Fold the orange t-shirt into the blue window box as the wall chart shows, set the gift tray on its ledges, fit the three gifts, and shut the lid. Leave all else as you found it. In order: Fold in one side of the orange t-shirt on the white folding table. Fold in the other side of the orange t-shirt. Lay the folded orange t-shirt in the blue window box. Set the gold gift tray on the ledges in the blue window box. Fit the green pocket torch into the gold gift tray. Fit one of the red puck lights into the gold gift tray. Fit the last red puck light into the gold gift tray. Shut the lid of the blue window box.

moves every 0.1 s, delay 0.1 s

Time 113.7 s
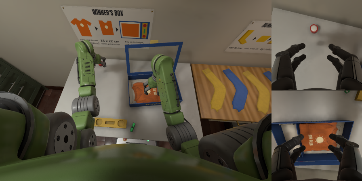C564 R526658326500600500400500492070t519457647i518543647m482542647r482457646e544624257 L428665385495593536599500513064t518540647i518460646m482460647r482540647e443620286

hold
hold
hold
L500500499
R501500499
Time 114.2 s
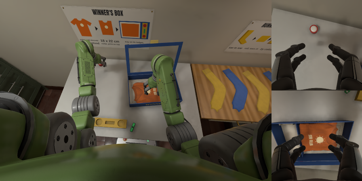C564 R526658326500600500400500492070t519457647i518543647m482542647r482457646e544624257 L428665385495593537599500513064t518540647i518460646m482460647r482540647e443620286

R502500499
hold
hold
hold
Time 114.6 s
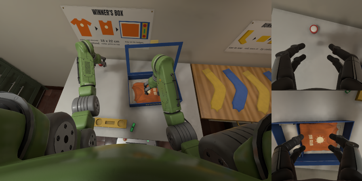C564 R526658326500600500400500492070t519457647i518543647m482542647r482457646e544624257 L427666385495593537599500513064t518540647i518460646m482460647r482540647e443620286

Rt500498500i500502500m500502500r500498500
Rt500491502i500509502m500510502r500490502
Rt500482502i500520502m500520502r500480502
Rt500477501i500526500m500526500r500474500
Rt500481499i500522498m500522498r500478498
Rt500487498
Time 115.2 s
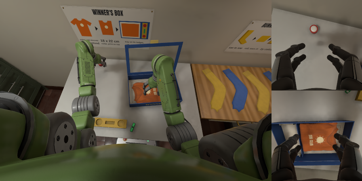C564 R526658326500600500400500492114t519435649i518566648m482565649r482435648e544624257 L428666385495593537599500513064t518540647i518460646m482460647r482540647e443620286

Rt500492498
Rt500496499
Rt500499500
R500500499 L500498499
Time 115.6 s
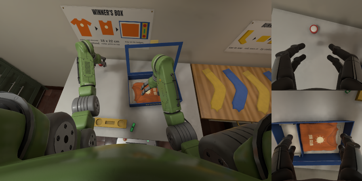C564 R526658326500600500400500492126t519425647i518574647m482574647r482426647e544624257 L428666385495593537599500513064t518540647i518460646m482460647r482540647e443620286

Re500499500 L500495499e500497500
Re500498500 L501491499e500492500
R501500499e501497499 L501488499e501487500
R501500499e501497499 L500485499e501486500
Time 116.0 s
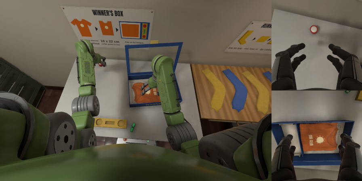C564 R526660326500600500400500492126t519426647i518574647m482574647r482426647e544624256 L428665385495593537599500513064t518540647i518460646m482460647r482540647e443618286

Re501498500 L500483499e500488501
Re500499500 L500488499e501493501
Re500499500 L501494499e501496500
Re500499500 L501496499e501497500
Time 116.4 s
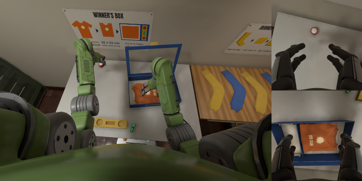C564 R526663326500600500400500492126t519426647i518574647m482574647r482426647e544626256 L427662385495593537599500514064t518540647i518460646m482460647r482540647e443617286

Le500494500
L500495499
L500496499
hold
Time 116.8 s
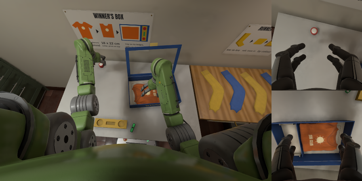C564 R526664326500600500400500492126t519426647i518574647m482574647r482426647e544627256 L427662385495593537599500513064t518540647i518460646m482460647r482540647e443616286

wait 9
R500500499
hold
hold
hold
R500497499 L500496499
R500490499e500491501 L500489499e500491501
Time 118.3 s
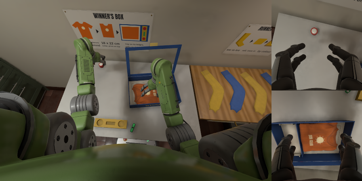C564 R526664326500600500400500492126t519426647i518574647m482574647r482426647e544627256 L427662385495593537599500513064t518540647i518460646m482460647r482540647e443616286

R501481499e500482501 L501481499e500483501
R501476499e500477501 L501476499e500478501
R501475498e500477501 L500475498e500477501
R500477499e500478501 L500476499e500477501
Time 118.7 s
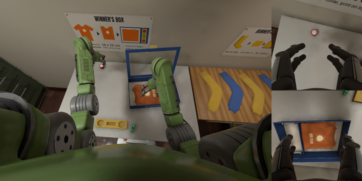C564 R526663326500600500400500492126t519426647i518574647m482574647r482426647e544625256 L428660385495593537599500513064t518540647i518460646m482460647r482540647e443615287

R500483499e500482501 L501483499e500480501
R501491499e500489500 L501492499e500487500
hold
R500500499
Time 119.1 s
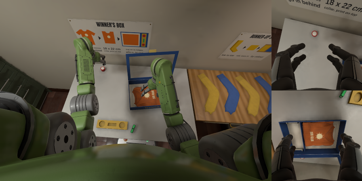C564 R526664326500600500400500492126t519426647i518574647m482574647r482426647e544627256 L428662385495593537599500513064t518540647i518460646m482460647r482540647e443616287

hold
hold
R496504492501500500500t500502500i500499500m500499500r500502500
R490508486t500504501i500495502m500495502r500505502e502505487
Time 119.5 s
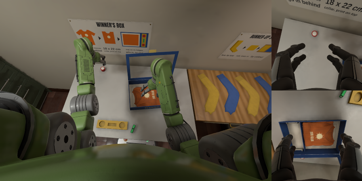C564 R526664326500600500400500492126t519426647i518574647m482574647r482426647e544628254 L428662385495593537599500513064t518540647i518460646m482460647r482540647e443616286

R487511482502501500500t500509502i500487504m500487504r500513504e502506483
R485512481503501500500t500501500i500498501m500498501r500503501
R483513481502501500500t500505501i500492502m500492502r500509502
R482513480502501501500t500496498i500506497m500506497r500493497
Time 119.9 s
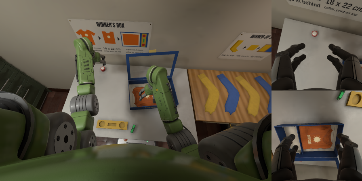C564 R519669319501600504400501493119t519431648i518567649m482567649r482434649e545631247 L427661385495593537599500513064t518540647i518460646m482460647r482540647e443616287

R480515480503501501500
R478515479503501500500
R477514479503501500500
R476514479503501501500
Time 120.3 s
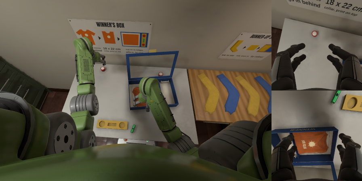C564 R510676310501600508400501495126t519428647i518571647m482571647r482429647e548635241 L428661385495593537599500513064t518540647i518460646m482460647r482540647e443616286

R474515479503501501500
R474515480503502501500
R473514481503502501500
R472513482503501501500
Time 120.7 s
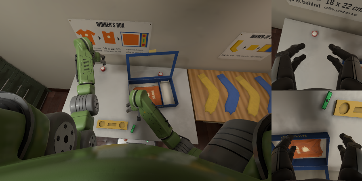C564 R499682302501599513400501497126t519428646i518572647m482572647r482428646e550638240 L428661385495593537599500513064t518540647i518460646m482460647r482540647e443616287

R472513483503501501500
R472512484504501501500
R472512485504501501500
R473511486503501501500
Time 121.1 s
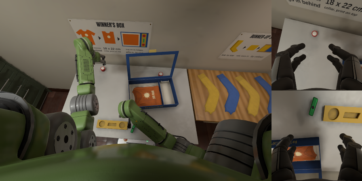C564 R486688295501598519400501499126t519428646i518572647m482572647r482428646e548640242 L428661385495593537599500513064t518540647i518460646m482460647r482540647e443616287

R474510487503501500500
R474510489504502500500
R475510490504502501500
R477509491503501501500
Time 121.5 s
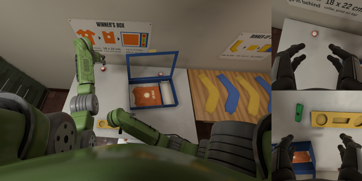C564 R474693290502597524400502502126t519428646i518572647m482572647r482428646e542641244 L428661385495593537599500513064t518540647i518460646m482460647r482540647e443616287

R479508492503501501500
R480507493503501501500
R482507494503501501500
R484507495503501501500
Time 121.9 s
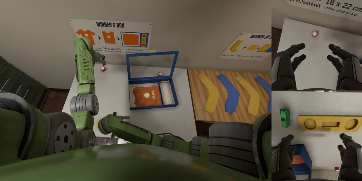C564 R464697288502596529400501504126t519428646i518572647m482572647r482428646e536641246 L428661385495593537599500513064t518540647i518460646m482460647r482540647e443616287

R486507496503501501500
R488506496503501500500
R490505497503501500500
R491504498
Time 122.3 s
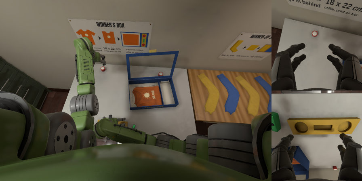C564 R458700286503594533400501506126t519428646i518572647m482572647r482428646e531641246 L428661385495593537599500513064t518540647i518460646m482460647r482540647e443616287

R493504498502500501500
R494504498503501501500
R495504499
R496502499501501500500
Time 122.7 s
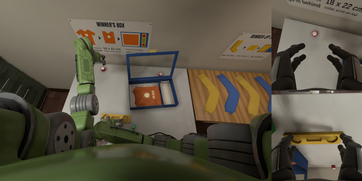C564 R455702286502593537400500507126t519428646i518572647m482572647r482428646e528641246 L428661385495593537599500513064t518540647i518460646m482460647r482540647e443616287

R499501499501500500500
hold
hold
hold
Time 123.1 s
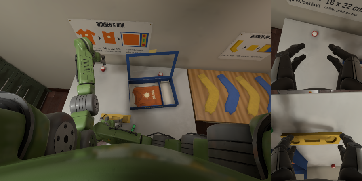C564 R454703286502593537400500507126t519428646i518572647m482572647r482428646e528640246 L428661385495593537599500513064t518540647i518460646m482460647r482540647e443616287

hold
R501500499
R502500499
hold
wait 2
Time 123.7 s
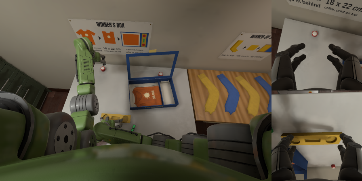C564 R454703286502593537400500507126t519428646i518572647m482572647r482428646e528641246 L428661385495593537599500513064t518540647i518460646m482460647r482540647e443616287

R503499504
R505498509
R507498511
R507499511
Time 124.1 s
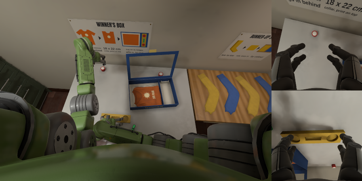C564 R456702289502593537400500507126t519428646i518572647m482572647r482428646e529641247 L428661385495593537599500513064t518540647i518460646m482460647r482540647e443616287

R507500512
R506500511
R505501510
R505502508
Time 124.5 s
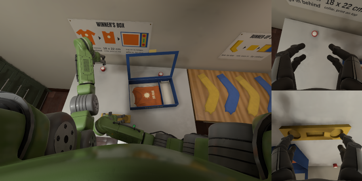C564 R458703295502593537400500507126t519428646i518572647m482572647r482428646e530641248 L428661385495593537599500513064t518540647i518460646m482460647r482540647e443616287

R504503507
R504504505
R503505504
R503506502
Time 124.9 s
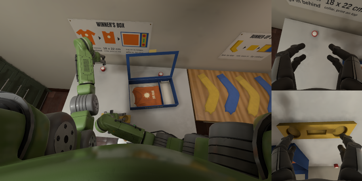C564 R460705297503593537400500507126t519428646i518572647m482572647r482428646e531641248 L428661385495593537599500513064t518540647i518460646m482460647r482540647e443616287

R501507501
R501508500
R501508500
R502508500
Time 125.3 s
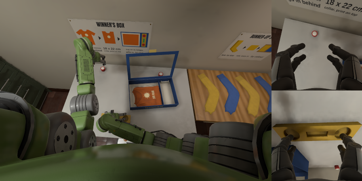C564 R460709298503593537400500507126t519428646i518572647m482572647r482428646e530641248 L428661385495593537599500513064t518540647i518460646m482460647r482540647e443616287

R501507499
R501506499
hold
R501501499
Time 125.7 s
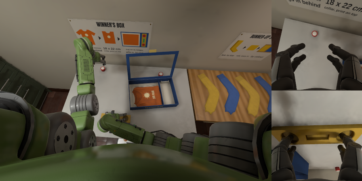C564 R460711298503593537400500507126t519428646i518572647m482572647r482428646e530642248 L428661385495593537599500513064t518540647i518460646m482460647r482540647e443616287

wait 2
Rt500503500i500498500m500498500r500503500
R500500499t500506502i500492503m500492503r500509503
Rt500513503i500482504m500483504r500517504
Rt500517504i500476505m500478504r500522504
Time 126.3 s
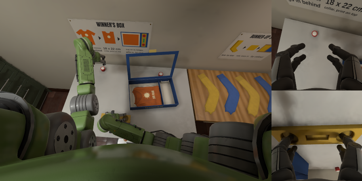C564 R460711298502593537400500507121t519431647i518568648m482564649r482436649e530641249 L428661385495593537599500513064t518540647i518460646m482460647r482540647e443616287

Rt500514503i500480504m500484503r500516503
Rt500507501i500488501m500494500r500506500
Rt500508501i500487501m500495500r500505500
Rt500505500i500491500m500500499r500500499
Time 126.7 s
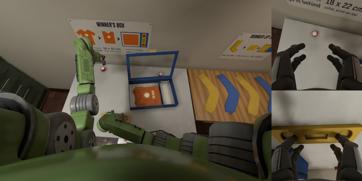C564 R459710298502593537400499507102t518440649i518558649m482549651r482451651e530641249 L428661385495593537599500513064t518540647i518460646m482460647r482540647e443616287

Rt500507499i500490500m500500498r500500498
Rt500505499i500493500m500504498r500496498
Rt500503499i500494500m500505498r500495498
Rt500501500i500496500m500507499r500493499
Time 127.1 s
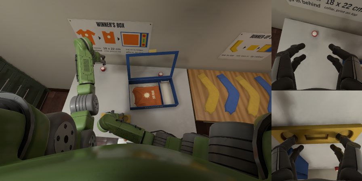C564 R459711298502593537400499507102t518441647i518560648m482551649r482449649e530641248 L428661385495593537599500513064t518540647i518460646m482460647r482540647e443616287

Ri500497500m500504499r500496499
Rt500501500i500499500m500499500r500501500
Rt500500501i500500501m500496501r500504501
Rt500499500i500501501m500498501r500502501
Rt500498500i500502501m500500501r500500501
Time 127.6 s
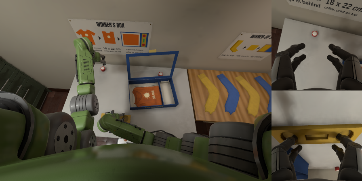C564 R459711298502593537400499507104t518440647i518560648m482552649r482448649e530641248 L428661385495593537599500513064t518540647i518460646m482460647r482540647e443616287

Rt500498499i500502500r500498500
Rt500498500i500502500r500499500
Ri500502500
Rt500503500i500502499m500507497r500494498
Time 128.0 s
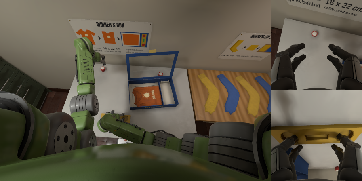C564 R459711298501593537400499507108t518438647i518562648m482553650r482447649e530642248 L428661385495593537599500513064t518540647i518460646m482460647r482540647e443616287

Ri500499499m500506497
Rr500495498
Ri500497499
Rt500505500i500497501m500498500r500502500
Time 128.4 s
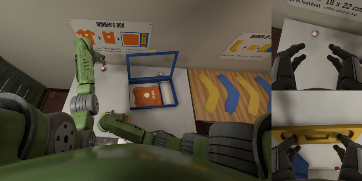C564 R460711298502593537400499507106t518439647i518562647m482559647r482442647e530641248 L428661385495593537599500513064t518540647i518460646m482460647r482540647e443616287

Rt500510501i500490502m500490501r500510501
Rt501513501i500485502m500484501r500515501
Rt501516501i500479502m500481501r500518501
Rt500517500i500478502m500485500r500515500
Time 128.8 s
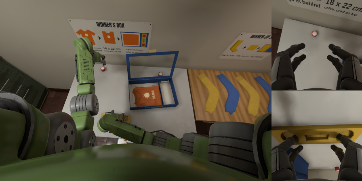C564 R460711298502593537400499507101t518443647i518560647m482544648r482455648e530641249 L428661385495593537599500513064t518540647i518460646m482460647r482540647e443616287

Rt500520500i500475501m500487499r500513499
Rt500517500i500479501m500496499r500504499
Rt500513500i500483501m500504500r500496500
Rt500510500i500487501m500510500r500490500
